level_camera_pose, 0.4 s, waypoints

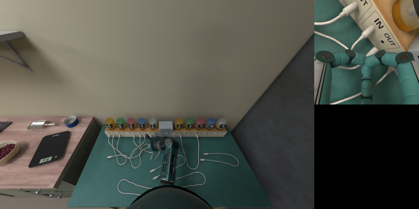R -16 760 417, -15 74 66, 92 -14 36, 0, tips 0 -10 138, 4 3 134, -9 5 138. Base. Head 17 43. Camera 801, 0 68 73, 100 0 0
R496690354485574566592486536000t500500500i500500500m500500500 B500500500 E500500

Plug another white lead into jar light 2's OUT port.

R496690354485574566592486536020t500523479i478487475m528484468 E499500
